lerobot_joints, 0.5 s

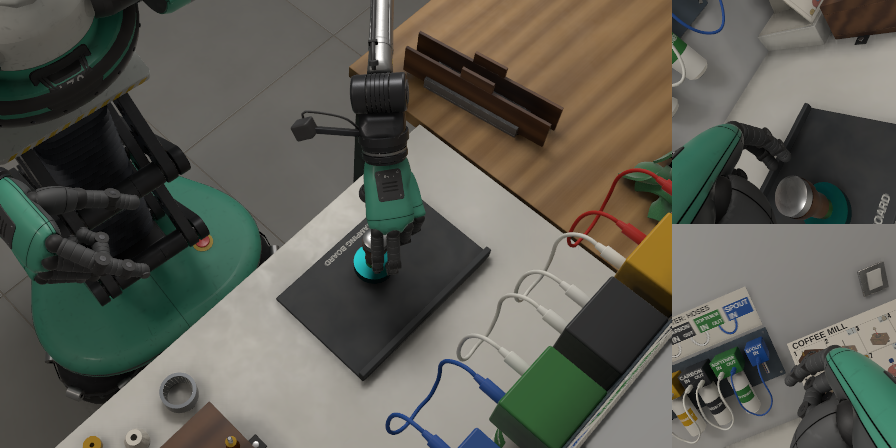R joints 64 32 -15 133 41 -85 90, 514 -87 396, 45 78 -43, 89 -39 23, 55, tips 15 -1 125, 15 94 125, 6 43 74, -10 40 66, -22 39 59. L joints 124 63 -115 108 87 -46 18, 564 213 103, 0 0 -100, -88 48 0, 69, tips 15 -4 124, 24 -89 126, 6 -89 125, -10 -41 64, -22 -40 57. Torso joints 182. Base. Camera 946 -171 1128, -37 30 -88, 63 78 0
{"right_j1.pos": 63.9, "right_j2.pos": 31.9, "right_j3.pos": -14.8, "right_j4.pos": 132.7, "right_j5.pos": 40.8, "right_j6.pos": -85.4, "right_j7.pos": 90.2, "right_grip.pos": 57, "right_thumb_x.pos": 14.9, "right_thumb_y.pos": -0.8, "right_thumb_z.pos": 124.7, "right_index_x.pos": 15.0, "right_index_y.pos": 93.9, "right_index_z.pos": 125.4, "right_middle_x.pos": 6.1, "right_middle_y.pos": 43.5, "right_middle_z.pos": 73.9, "right_ring_x.pos": -9.7, "right_ring_y.pos": 40.1, "right_ring_z.pos": 65.6, "right_little_x.pos": -21.5, "right_little_y.pos": 39.4, "right_little_z.pos": 59.4, "left_j1.pos": 123.8, "left_j2.pos": 63.4, "left_j3.pos": -115.2, "left_j4.pos": 107.5, "left_j5.pos": 87.2, "left_j6.pos": -46.4, "left_j7.pos": 17.5, "left_grip.pos": 72, "left_thumb_x.pos": 14.7, "left_thumb_y.pos": -4.4, "left_thumb_z.pos": 124.4, "left_index_x.pos": 24.2, "left_index_y.pos": -88.6, "left_index_z.pos": 125.8, "left_middle_x.pos": 5.9, "left_middle_y.pos": -88.7, "left_middle_z.pos": 125.4, "left_ring_x.pos": -9.7, "left_ring_y.pos": -40.8, "left_ring_z.pos": 63.6, "left_little_x.pos": -22.1, "left_little_y.pos": -40.1, "left_little_z.pos": 57.0, "t1.pos": 181.5, "forward.pos": 0.0, "left.pos": 0.0, "turn_left.pos": 0.0}

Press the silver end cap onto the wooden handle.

{"right_j1.pos": 63.9, "right_j2.pos": 31.9, "right_j3.pos": -14.8, "right_j4.pos": 132.7, "right_j5.pos": 40.8, "right_j6.pos": -85.4, "right_j7.pos": 90.2, "right_grip.pos": 57, "right_thumb_x.pos": 15.6, "right_thumb_y.pos": -0.8, "right_thumb_z.pos": 124.8, "right_index_x.pos": 14.9, "right_index_y.pos": 94.5, "right_index_z.pos": 125.4, "right_middle_x.pos": 6.1, "right_middle_y.pos": 43.3, "right_middle_z.pos": 73.8, "right_ring_x.pos": -9.7, "right_ring_y.pos": 40.1, "right_ring_z.pos": 65.4, "right_little_x.pos": -21.3, "right_little_y.pos": 39.5, "right_little_z.pos": 58.9, "left_j1.pos": 124.9, "left_j2.pos": 63.6, "left_j3.pos": -114.1, "left_j4.pos": 107.8, "left_j5.pos": 88.3, "left_j6.pos": -48.2, "left_j7.pos": 17.2, "left_grip.pos": 73, "left_thumb_x.pos": 14.9, "left_thumb_y.pos": -3.6, "left_thumb_z.pos": 124.3, "left_index_x.pos": 24.2, "left_index_y.pos": -89.1, "left_index_z.pos": 125.7, "left_middle_x.pos": 5.9, "left_middle_y.pos": -89.3, "left_middle_z.pos": 125.5, "left_ring_x.pos": -9.7, "left_ring_y.pos": -40.6, "left_ring_z.pos": 65.9, "left_little_x.pos": -21.3, "left_little_y.pos": -38.8, "left_little_z.pos": 59.6, "t1.pos": 181.5, "forward.pos": 0.0, "left.pos": -0.1, "turn_left.pos": 0.0}
